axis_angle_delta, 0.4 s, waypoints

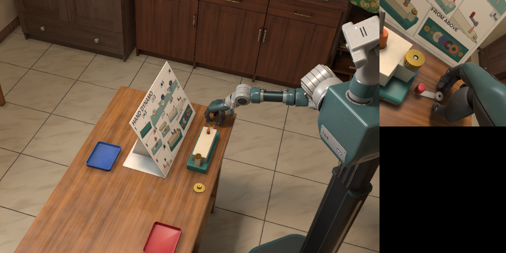R 209 -575 21, 0 -1 -100, 70 -71 1, 29, tips 15 25 124, 24 69 125, 6 68 125, -10 40 66, -22 39 59. Base. Camera 983 747 1481, -31 -64 -70, -92 39 6

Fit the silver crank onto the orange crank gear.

position: 0.0 0.0 -0.5; rotation: 0.20 -0.31 -0.93 0.1; gripper: 2.6; thumb: 0.0 0.3 0.0; index: -0.1 -0.2 0.0; middle: 0.0 -0.2 0.0; ring: 0.0 0.0 0.0; little: 0.1 0.0 0.0
base: 0.0 0.0 0.0
